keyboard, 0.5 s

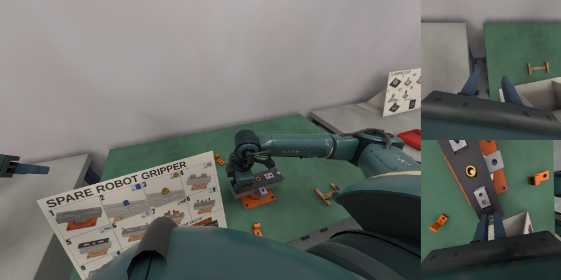R 97 474 269, 0 100 0, 15 0 -99, 12. L -488 322 225, 1 87 49, 100 -1 0, 48. Base. Head -17 43. Camera 1426, 0 68 73, 100 0 0

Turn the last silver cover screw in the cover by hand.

R> f1 q54 z15
